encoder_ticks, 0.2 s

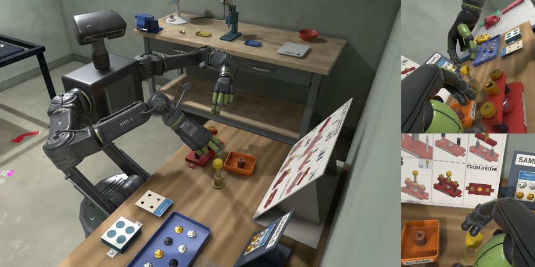R joints 99 42 -79 98 66 -69 86, 590 -109 137, 18 47 -86, 96 -27 6, 46, tips 14 16 124, 24 77 125, 7 77 125, -10 40 66, -21 39 60. L joints 90 54 -74 99 123 -49 -28, 498 99 130, 10 -45 -89, -36 82 -45, 36, tips 16 -21 124, 24 -72 125, 7 -72 125, -10 -40 66, -21 -39 59. Torso joints 228. Base. Camera 970 -806 761, -42 70 -59, 86 51 0
3174,2523,1152,3168,2804,1267,3022,46,14,16,124,24,77,125,7,77,125,-10,40,66,-21,39,60,3077,2658,1209,3173,3452,1490,1733,36,16,-21,124,24,-72,125,7,-72,125,-10,-40,66,-21,-39,59,228,0,0,2048

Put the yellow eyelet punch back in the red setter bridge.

3157,2530,1148,3164,2759,1285,3125,46,14,16,124,24,77,125,7,77,125,-10,40,66,-21,39,60,3068,2719,1190,3249,3401,1599,1840,36,15,-21,124,24,-72,125,7,-72,125,-10,-40,65,-21,-39,59,230,0,0,2048
